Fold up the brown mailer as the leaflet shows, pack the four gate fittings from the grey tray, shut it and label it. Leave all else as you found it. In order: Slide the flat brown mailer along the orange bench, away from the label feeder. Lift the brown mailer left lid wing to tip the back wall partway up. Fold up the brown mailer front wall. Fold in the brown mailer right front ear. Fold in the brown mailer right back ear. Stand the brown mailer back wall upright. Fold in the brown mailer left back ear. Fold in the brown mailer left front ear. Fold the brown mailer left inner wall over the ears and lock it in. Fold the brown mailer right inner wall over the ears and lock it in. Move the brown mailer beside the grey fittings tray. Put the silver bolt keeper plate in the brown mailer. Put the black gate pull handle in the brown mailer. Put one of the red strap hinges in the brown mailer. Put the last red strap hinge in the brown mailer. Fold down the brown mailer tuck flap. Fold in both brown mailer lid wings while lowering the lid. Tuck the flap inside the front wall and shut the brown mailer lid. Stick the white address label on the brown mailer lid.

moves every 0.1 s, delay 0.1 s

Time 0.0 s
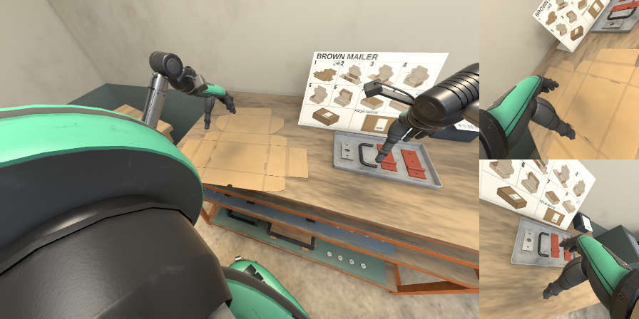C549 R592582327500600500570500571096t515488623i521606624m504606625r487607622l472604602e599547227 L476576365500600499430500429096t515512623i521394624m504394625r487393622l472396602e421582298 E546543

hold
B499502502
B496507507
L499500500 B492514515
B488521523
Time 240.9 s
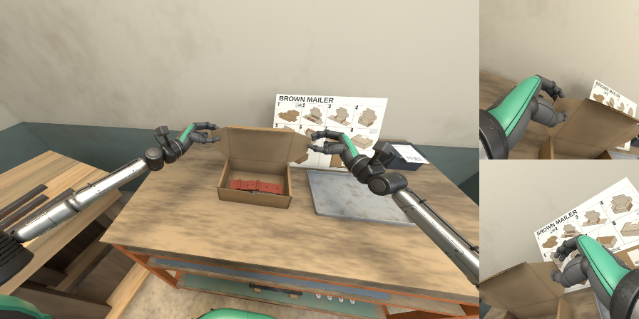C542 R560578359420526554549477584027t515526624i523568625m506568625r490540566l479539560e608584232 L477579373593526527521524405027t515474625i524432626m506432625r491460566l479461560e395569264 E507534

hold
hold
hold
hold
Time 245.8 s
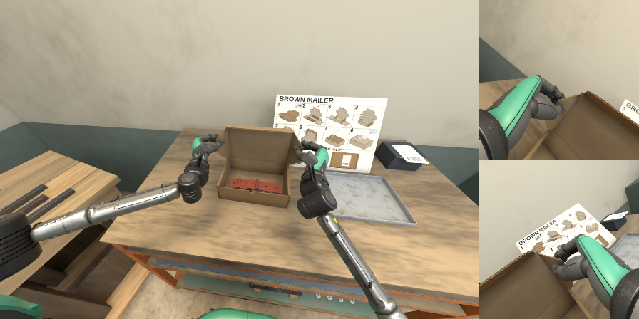C542 R546579352468526591590477538000t516539624i524555626m507551625r490542556l478542551e576603229 L482580362558526577574523437000t516460625i525444627m506448624r490457556l478458551e399569271 E507534

R483506489500508500500m499497499r500501499e489501504 L514505484500492500500i496512496m500501500
R487510483500503500500e495502492 L508509480500496500500
R490514480t498509497m499494497e499503484 L504512477t499488496m500503498
R493517479499500500500e503503481 L501516478
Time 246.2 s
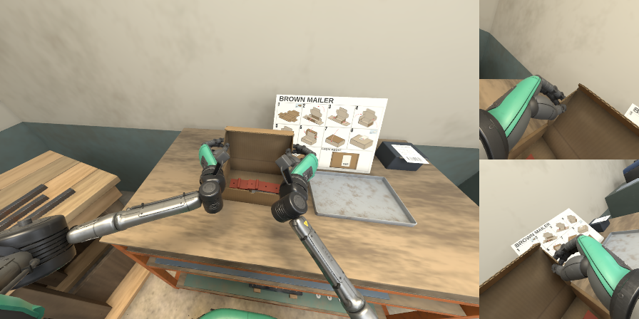C542 R541581348482525595594476524002t517540624i525559627m506554626r490543556l478542551e570604230 L486582357546525585583523449001t517459625i525441628m506446625r490457556l478458551e407575273 E507534

R494519481 L500518480
R495522482 L500521481
R495523484 L500522483
R495525486i497488496 L500524485
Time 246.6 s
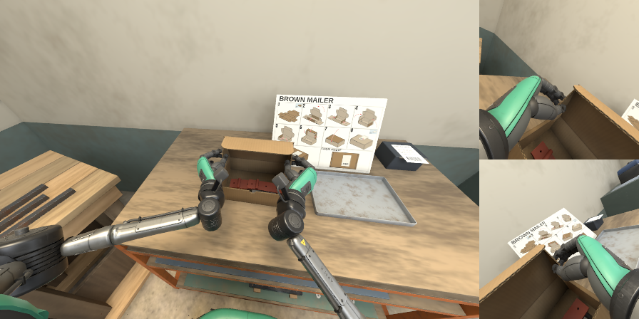C542 R540586341483525595594476523002t516539624i525559627m506553626r490543555l478542551e571605223 L485587349546525585583523449001t516460625i525440628m506446624r490457556l478458551e405577269 E507534

R496525488 L501524488t499489496
R497519493498498500500 L502518492e499502497
R497511498
hold
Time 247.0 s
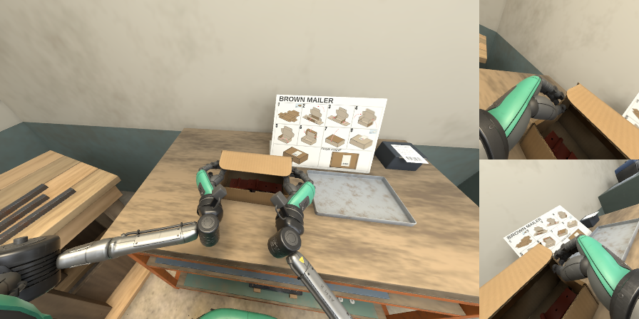C542 R539594336483525595594476523002t515539624i525559627m506553626r490543555l478542551e573605217 L484595344546525585583523449001t516460625i525440628m506446624r490457556l478458551e404579266 E507534

hold
R498504500t500507498i498491497m500495498
R498504498t500503499i499496499m500498499 Lt499490497i497516495
R498503494t500499500i500501500m500501500
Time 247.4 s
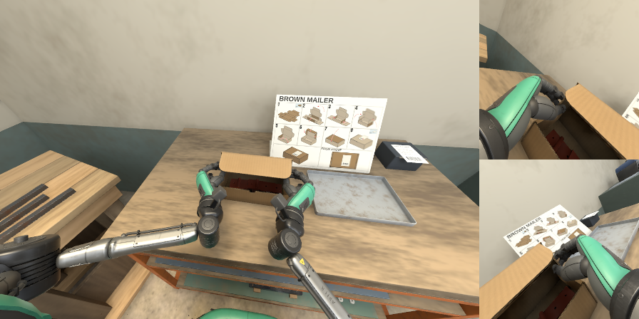C542 R539594335482525595594476524002t516539624i525559627m506553626r490543555l478542551e573605217 L484595344546525585583523449001t515460625i525441628m506447624r490457556l478458551e404579266 E507534

R497501489i500501500m500501500
R497496479498499500500t500498500i500501500m500502500
R500492472496498500500t500497500i499500499m500502499e511496480 L503501499
R513487477489494501500t500495500i499502499m500506499r500500501l500500501e523492481 Lt500489496i496515495m500502500
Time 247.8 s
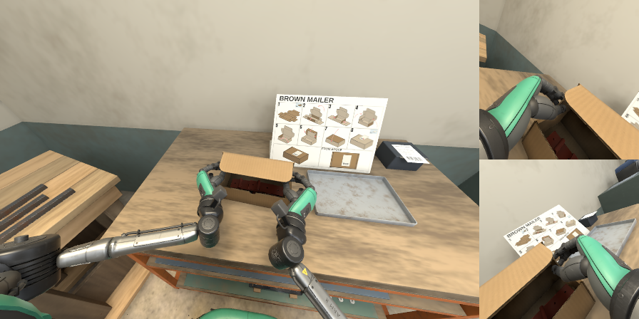C543 R538594329481526595594477525008t516537624i526564628m506556626r490543555l478542551e574604213 L484595344546525585583523448000t515460625i526442628m506448624r490457556l478458551e404579266 E507534

R526483489482489501500t499489500i499507498m500513499r500498504l500498504e533488491
R532478499477485500500t499485499i499511498m500517499r500497505l500499503e539485505
R529475504476483497500t499482499i499513499m500517500r500498506l501498505e541484522
R516471509477482493500t500487500i499510500m500512500l500500503e535484540
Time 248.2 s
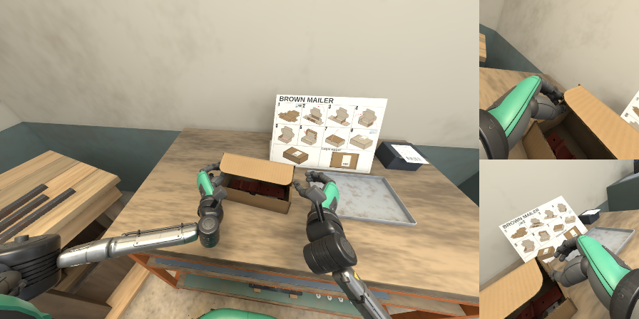C542 R547587325468548582589486544032t515524624i524571625m506571625r490540560l478540554e585600209 L484596344546525585582523448000t515460625i526443627m506448624r490457556l478458551e404579266 E507534

R505469512478481490500t500493500i500506500l500500503e526484554
R497467514479480489500r500500502l500500502e517482564
R493469515479479488500r500500502e509479568
R487472515480479487500r500500502 Li495515494
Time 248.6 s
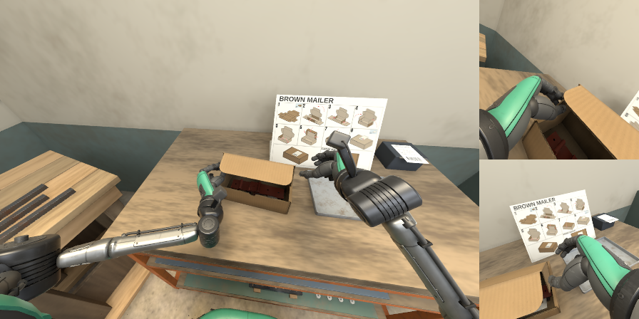C542 R549577328459570558575490566050t515514624i524579625m506579625r490540563l478540557e596594229 L484596344546526585582523448000t515460625i526443627m506448624r490457556l478458551e404579266 E507534

R481477515481479485500r500500502l501500501
R472485513483480484500
R465491513484480482500
R459495512485480482500l500499501
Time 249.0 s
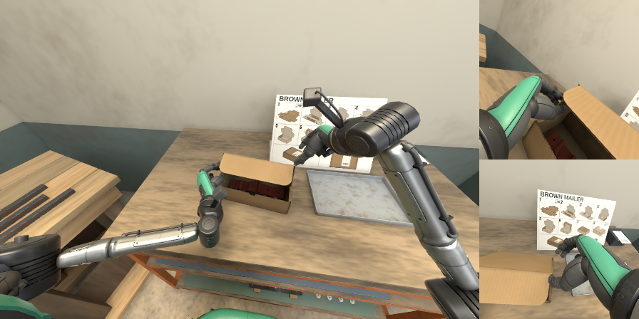C542 R540569333466591522549498587051t515514624i524579625m506580625r490540566l479540559e594584255 L484596344546526585582523448000t515460625i525444627m506448624r490457556l478458551e404579266 E507534

R458497512485481482500
R458499512486481482500
R460501511487483483500e472467535
R468508509491487488500e482473523
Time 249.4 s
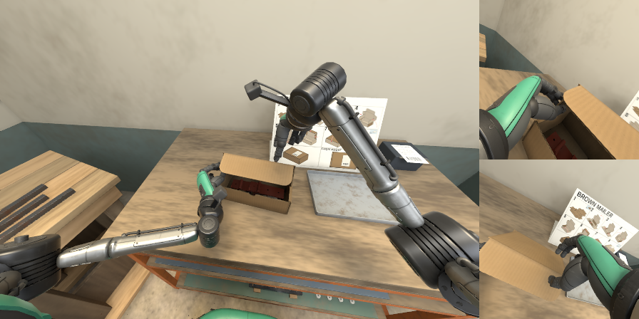C542 R524568336489599495524507597051t515514624i524579625m506580625r490540566l479539560e582572274 L484596344546526585582523448000t515460625i525444627m506448624r490457556l478458551e404579266 E507534

R477516507495493494500e489486511
R484523505498497498500
R487524504
R493516503
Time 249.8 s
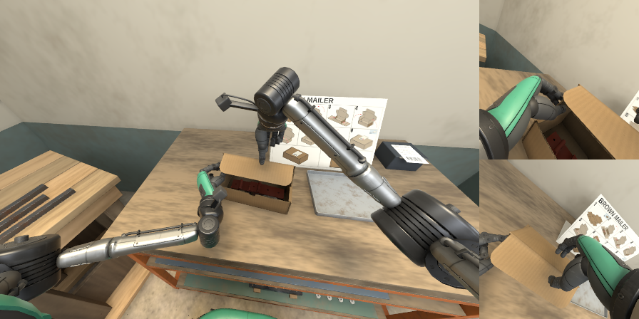C542 R515575339499599487515513598051t515514624i524579625m506580625r490540566l479539560e576565280 L484596344546526585582523448000t515461625i525444627m506448624r490457556l478458551e404579266 E507534

R497506501
hold
hold
hold
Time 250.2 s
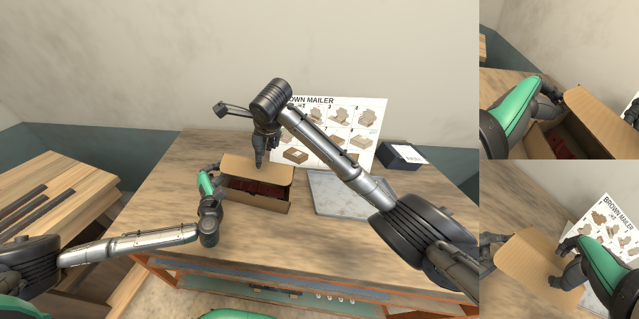C542 R514578339499599488515512598051t515514624i524579625m506580625r490540566l479539560e575567279 L484596344546526585582523448000t515461625i525444627m506448624r490457556l478458551e404579266 E507534

hold
hold
R501500501
hold
hold
R501499500
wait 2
Lt500494499i498507498m500500499
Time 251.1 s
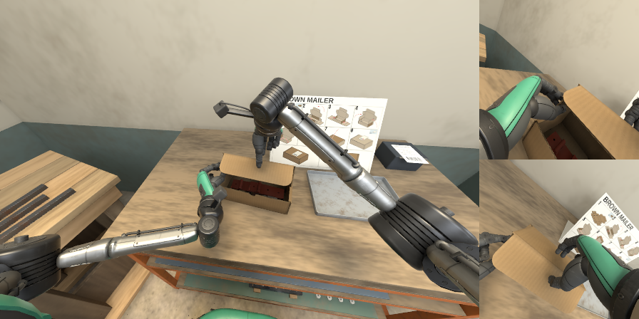C542 R514578339499599488515512598051t515514624i524579625m506580625r490540566l479539560e575567279 L484596344546526585582523448000t515461625i525444627m506448624r490457556l478458551e404579266 E507534

L501501499t500501500i500501500m500501500
L500501498i500499500m500499500
Lt500502499i500499499m500498500
L500500499t500502500i499499499m500498500
L499499497t500503500i499498500m500497500
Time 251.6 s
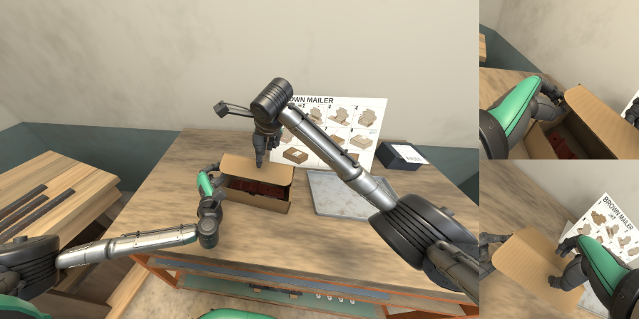C542 R514578339499599488515512598051t515514624i524579625m506580625r490540566l479539560e575567279 L484596344547526585582523448003t515462625i525441627m506446624r490457556l478458551e404579266 E507534

Rt500501500 L496497490t500507500i500493499m500491501r500501504l500501502
R500500499 L493495483t500510500i499490499m500488501l501503503
R499501497502501500500 L489493478500503500500i500493499r500502507l501502505
R499503495504503499500 L484491480500507501500i500497499l500501503
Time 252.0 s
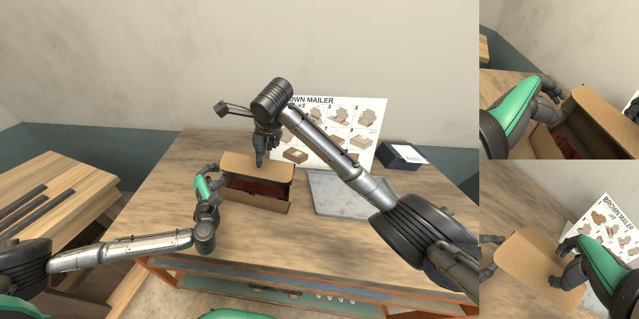C542 R514578339498599488515512598050t515514624i524579625m506580625r490540566l479539560e575567279 L482595339547526584582523447020t515470625i524433626m506436625r490458559l478460554e401578264 E507534

R498507490509506498500 L476490493499516502500r500500504l500500502
R497511485514508497500t501500500 L470489507498524502500i500501500r500500502l500500502
R497516483518507495500t501500501 L466489516498528502500r500500502
R497519485520505494500 L468489518498530502500l501500502
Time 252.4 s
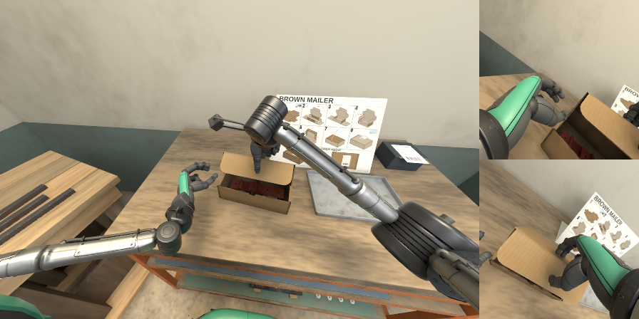C542 R513581336501600503524497597050t515515624i524580625m506580625r490540566l479539560e576570277 L473591337565529570566524429025t515473625i524433626m506433625r490459564l478461557e387564257 E507534

R498520490520503494500t501499501 L471490519498530503500m501500500r500500502l501500502
R499520495520501494500 L475491519498528503500
R500517499515500496500 L481494516499523503500
R501513502509499498500e508502495 L486497513499517502500
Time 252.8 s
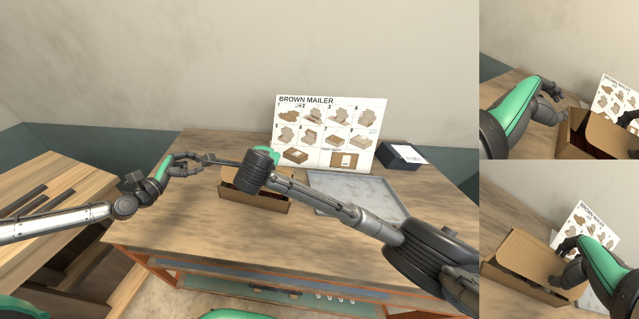C542 R513588333509595530526469592050t515514625i524580625m506580625r490540566l479539560e580575272 L464587343586532540533524409025t515473625i524433626m507433625r490459566l479461559e377545248 E507534

R501509505504500499500 L490498511499513502500
R502508506503500499500 L492498511499512501500
R502509505502500499500t500500499 L492497511500512501500
R503510505502500499500 L492498511500513502500
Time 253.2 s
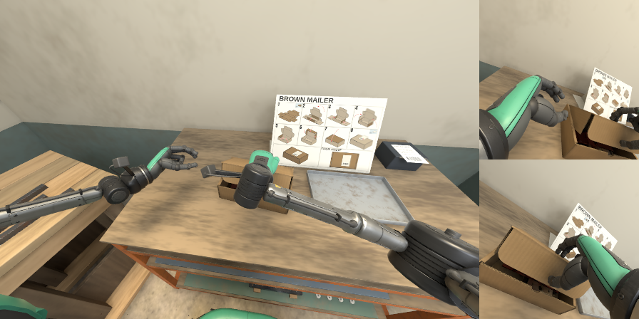C542 R513591335510593535525463590051t515513625i524580625m506580625r490540566l479539560e582575271 L460586346591534522515524404025t515473625i524433626m507433625r490459566l479461559e377543248 E507534

R503511506t500506499i500497500m500498500r500500499l500500499 L493498511501515503500
R502512507501500499500t500508500m500497500r500500497l500501498 L494498511501516503500
R502513505502500499500i499497500l501500497 L494498511501518504500
R500515499504500499500t500508500m500498500r500501498l501500497 L494498513502522507500
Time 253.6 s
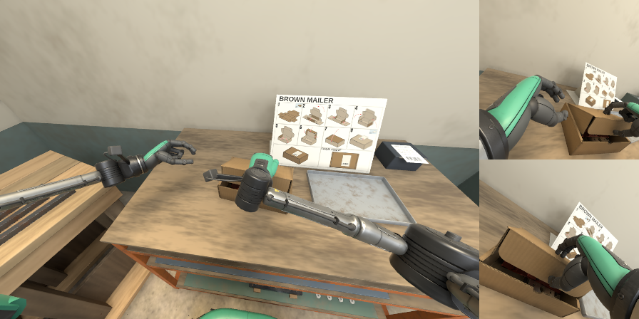C542 R514594337511592537525461589049t515514624i524578625m506578625r490540563l478539558e583576270 L457585350593537504494525403025t515473625i524433626m507433625r490459566l479461559e379544254 E507534

R498515492504500499500r500501498l501500498 L496498515505525509500
R494512487t501505499i500499500r500500497l500500498 L499498514507526511500e522501539
R491507484499500500500t501503500i500499500m500498500r499501498l500501498 L501498512509525512500
R488504482499500500500t500502500l500501499 L503496510511525513500
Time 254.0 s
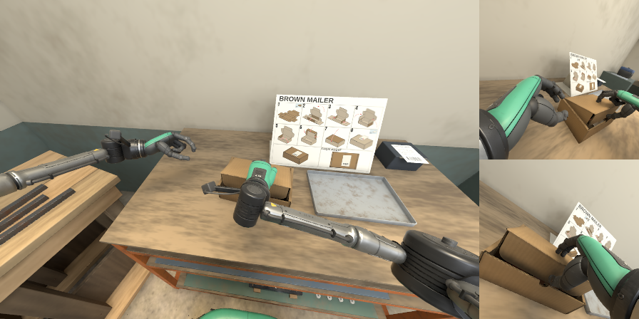C542 R512598333512590542524457587051t515515624i523580625m506582626r490541560l479539555e583578268 L455585354584549477459529413025t515473625i524433626m507433625r490459566l479461559e385545266 E507534

R488505482500500500500t500501500i500498500r500501501l500501500e493504500 L504497509512525513500
R491511486501500499500t500498500i500499500m500498500r500499504l500499503 L505497509512524513500
R495516491m500497499r500499503 L505498509512524514500
R497519494t500498500r500500502l500500502 L506498509512524514500
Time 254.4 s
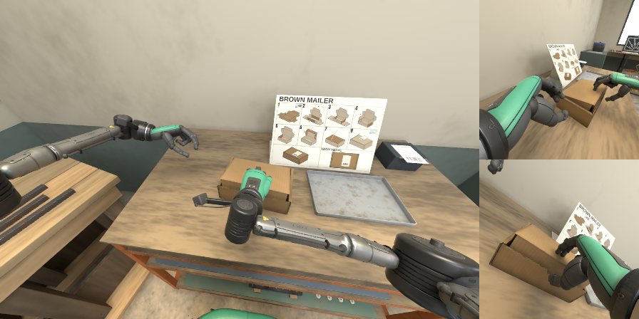C542 R509601327512590542524456586050t515516624i523580625m506582626r490541562l478540556e581580267 L456585357563567461428531437025t515473625i524433626m507433625r490459566l479461559e397544281 E507534

R499517497m500496499r500500502l500500502 L505497508510521511500
R500516498r500500502 L503498504506513506500
R500512499m500496500r500500502
Rr500500502l501500501
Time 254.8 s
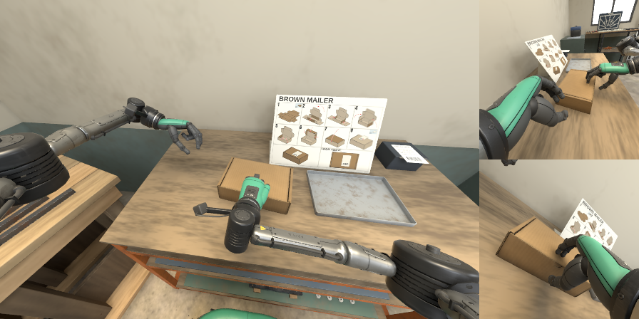C542 R508608326512590542524456586050t515515624i523579625m507581625r490540565l478539559e580582265 L457585360543579457412526460025t515473625i524433626m507433625r490459566l479461559e410542292 E507534

Rm499496500
Rm500494500
hold
Rt500501500i500498500m500496500
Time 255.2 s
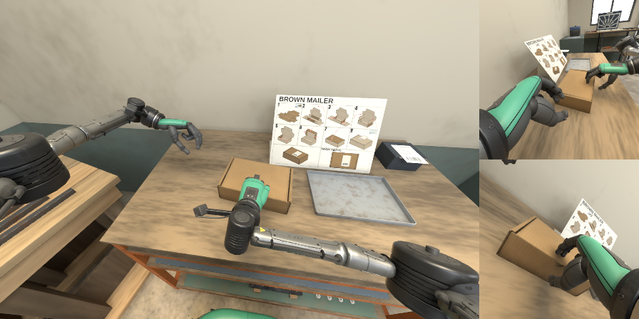C542 R508608326513589543524455586051t515515624i523580625m506582625r490541566l479539559e580583265 L457585360543579457412526460025t515473625i524433626m507433625r490459566l479461559e411542292 E507534

R499493497t500507500i500493500m500492500
R499480493t500511500i500488500m500488500e500495505
R504470492500499501500i500493500m500488500e507491506
R513469494500497501500t501508498i500496499m500497499r500500499
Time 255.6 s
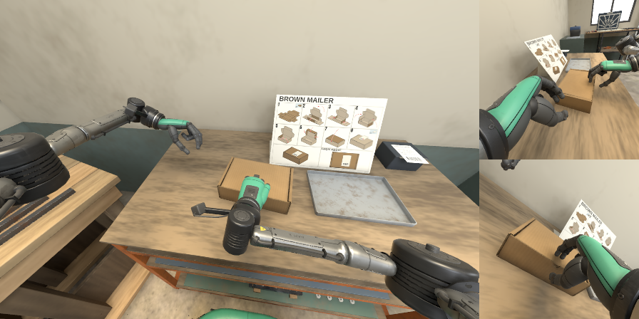C542 R508603324512590542524456587035t515522625i523571625m506572625r490541566l479539559e580582266 L457585359543579457412526460025t515473625i524433626m507433625r490459566l479461559e411542292 E507534

R531475499501494500500t500499500i500499500m500499500r500499500
R550480504502491500500t500503499i500497499m500497499
R562486508502489500500t501515496i499491498m500490497r500500498l500500498e570471465
R565489509502489500500t500499500i500500501m500500501r500501500l500500501e569463457
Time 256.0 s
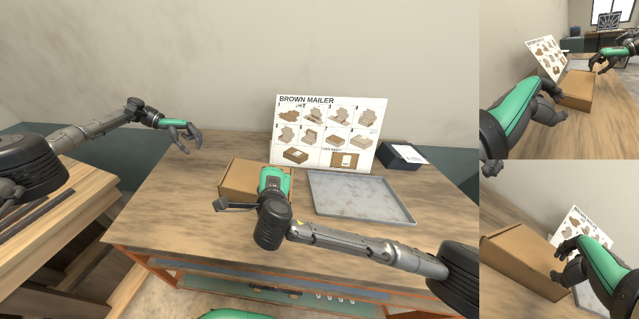C542 R522594325508589545516455588027t515526624i523568625m506568625r490540566l479539559e594577263 L457585359543579457412526460025t515473625i524433626m507433625r490459566l479461559e411542292 E507534

R564492511502489499500t500502500i500499500m500499500l500499500e562458451
R563495511502489499500t499492503i501504502m500504502r500500501l500500501e552456447
R564497512502490500500i500501500e542455446
R564497513502491500500
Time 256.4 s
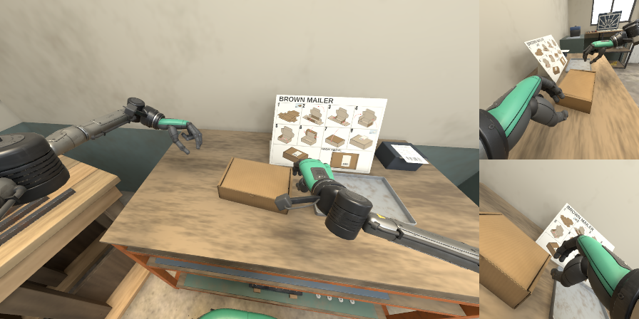C542 R547591330502588548502452588024t515528624i524567625m506567625r490540566l479539559e619561245 L457585360543579457412526460025t515473625i524433626m507433625r490459566l479461559e411542292 E507534

R564496514502493500500
R564497513501494500500 L500500500
R564498512501496500500
R562498512501497501500
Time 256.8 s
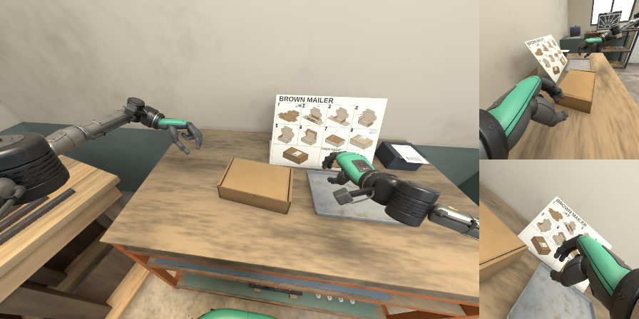C542 R572590336497587549493451587026t515526625i523567625m506568625r490540566l479539560e629546227 L457585360543579457412526460025t515473625i524433626m507433625r490459566l479461559e411542292 E507534

R543499509
R520499504
hold
hold
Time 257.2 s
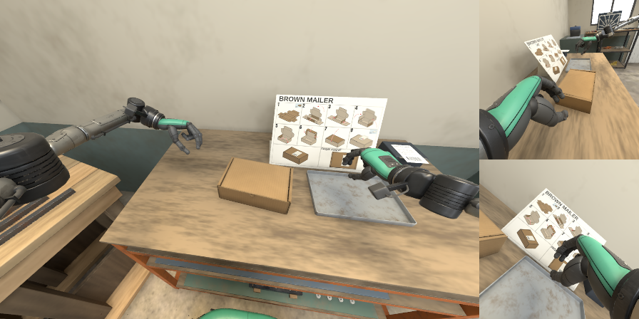C542 R587590339495587550492450586026t515526625i523567625m506568625r490540566l479539560e630540220 L457585360543579457412526460025t515473625i524433626m507433625r490459566l479461559e411542292 E507534

hold
hold
R499500500
hold
R499500500
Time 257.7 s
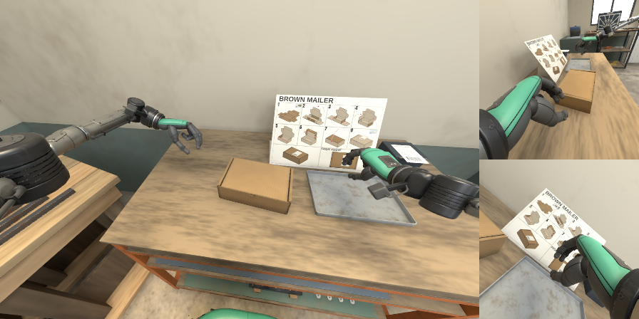C542 R587590339495587550492450586026t515526625i523567625m506568625r490540566l479539560e630540220 L457585360543579457412526460025t515473625i524433626m507433625r490459566l479461559e411542292 E507534

hold
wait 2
B500495500
B500484500
B501469501
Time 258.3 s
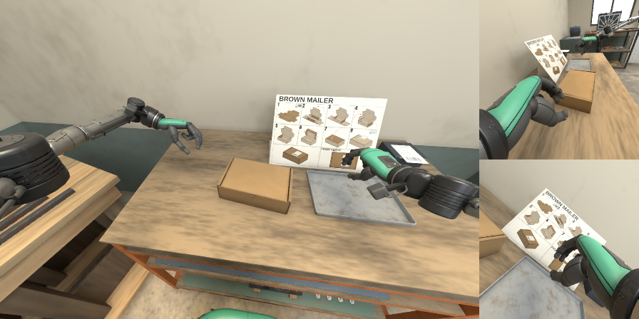C542 R587590339496587550492450586026t515526625i523567625m506568625r490540566l479539560e630540221 L457585359544579457412527460025t515473625i524433626m507433625r490459566l479461559e411542292 E507534

R504501499500500500500 L505498499500500501500 B501456501
B501447501
B501442500
B501442501
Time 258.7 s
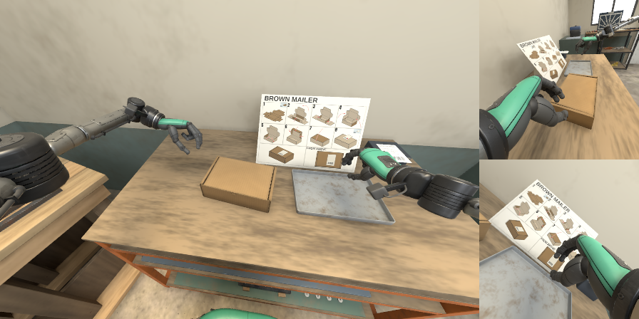C542 R586590339496587550492450586026t515526625i523567625m506568625r490540566l479539560e627540221 L457585359543579457412526460025t515473625i524433626m507433625r490459566l479461559e407542292 E507534

B501446501
B500454501
B500465500
B500479500
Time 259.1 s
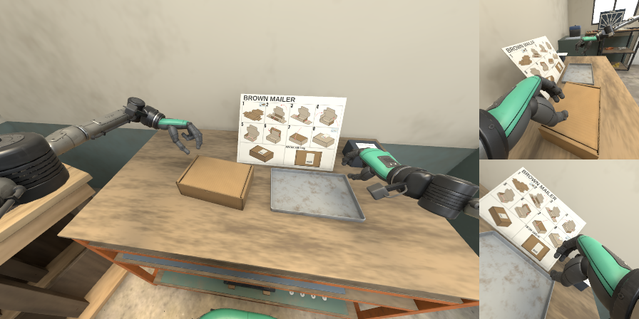C542 R586590339495587550492450586026t515526625i523567625m506568625r490540566l479539560e627540221 L456585359543579457412526460025t515473625i524433626m507433625r490459566l479461559e408542292 E507534

hold
hold
hold
hold
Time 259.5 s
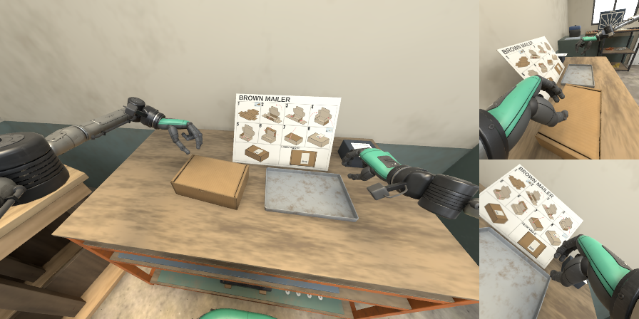C542 R587590339496587550492450586026t515526625i523567625m506568625r490540566l479539560e630540220 L457585359543579457412526460025t515473625i524433626m507433625r490459566l479461559e411542292 E507534

hold
hold
hold
hold
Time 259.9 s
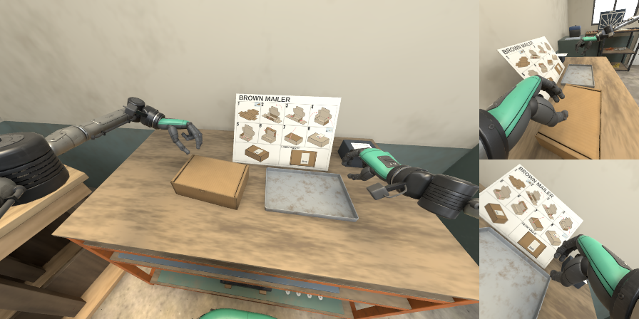C542 R586590339496587550492450586026t515526625i523567625m506568625r490540566l479539560e629540221 L457585359543579457412526460025t515473625i524433626m507433625r490459566l479461559e410542292 E507534

hold
hold
hold
E486502
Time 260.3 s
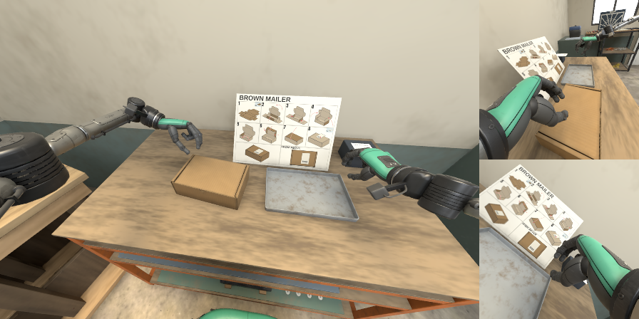C542 R586590339496587550492450586026t515526625i523567625m506568625r490540566l479539560e630540221 L457585359543579457412526460025t515473625i524433626m507433625r490459566l479461559e411542292 E507534

E461505
E434508
E421510
E433509
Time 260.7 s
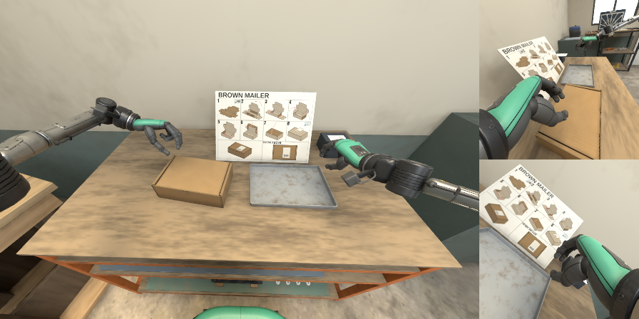C544 R568589350488587549479450584026t515526625i523567625m506568625r490540566l479539560e629540240 L437584351549579464419526447025t515473625i524433626m507433625r490459566l479461559e401541277 E499535

hold
hold
hold
hold
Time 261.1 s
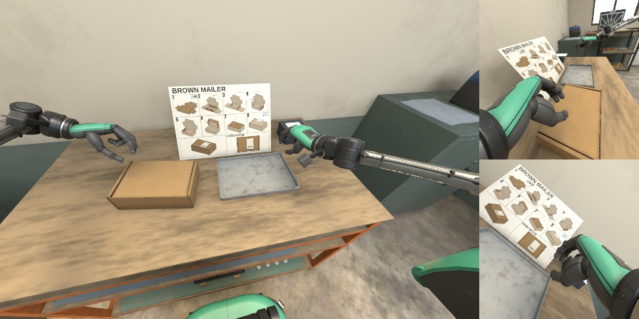C545 R544589361479587546464450579026t515526625i523567625m506568625r490540566l479539560e624539264 L415584337555579473430526433025t515473625i524433626m507433625r490459566l479461559e394541258 E488537

hold
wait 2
R518499516503499501500
R535498532506497503500
R542498538508497504500
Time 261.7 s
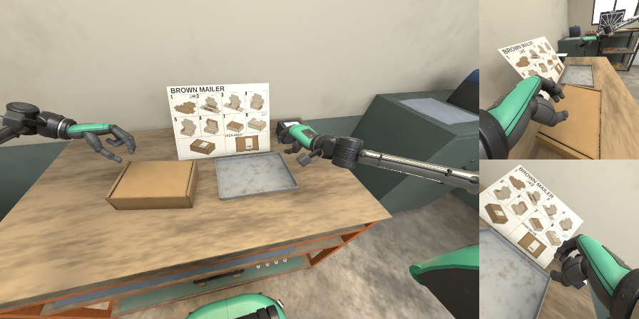C545 R545589363479586546463449578026t515526625i523567625m506568625r490540566l479539560e624539264 L414584337555579474431526433025t515473625i524433626m507433625r490459566l479461559e393541258 E488537

R536498532508497504500
R529498527508497504500
R523498522507498504500
R518499517507499503500
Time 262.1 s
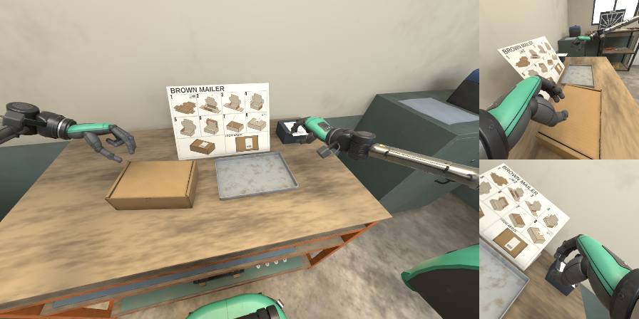C545 R559587377472579554463439570026t515526625i523567625m506568625r490540566l479539560e624541264 L414584337555579474431526433025t515473625i524433626m507433625r490459566l479461559e393541258 E488537

R517498515507500503500
R517498514507500503500
R517498514507500504500
R517498515508500504500
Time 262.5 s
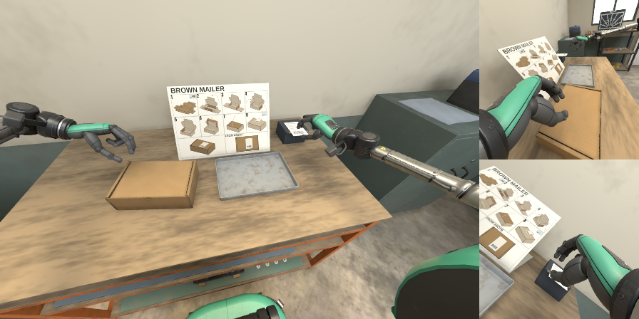C545 R566587383467573560466431564026t515526625i523567625m506568625r490540566l479539560e621554263 L414584337555579474431526433025t515473625i524433626m507433625r490459566l479461559e393541258 E488537

R527499524513501506500
R537500532517502508500
R529503525513502507500
R512501512
